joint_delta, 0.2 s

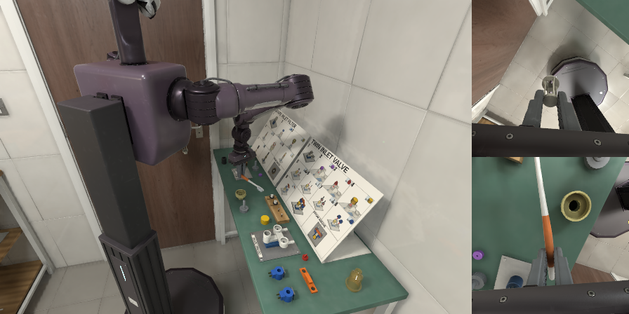R joints 94 43 -124 114 -59 -10 -88, 384 -185 84, 0 0 -100, -91 42 0, 9. L joints 100 40 -112 120 -73 -2 148, 386 142 175, 0 0 -100, -34 -94 0, 19. Torso joints 861. Base. Camera -456 -600 701, 77 41 -49, 46 -89 0

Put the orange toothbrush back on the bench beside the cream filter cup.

R490500497494507494310491 L502500502501498503501482 T498 B500500500
